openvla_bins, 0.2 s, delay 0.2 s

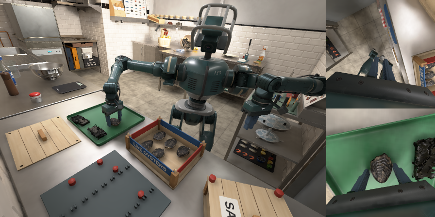R -283 75 857, -7 86 50, -58 37 -73, 66. L 387 80 664, -8 86 50, -96 7 -27, 14. Base. Camera 543, 8 -86 -51

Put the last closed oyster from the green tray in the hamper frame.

128 128 128 130 128 128 112 128 128 128 128 128 128 32 128 128 128
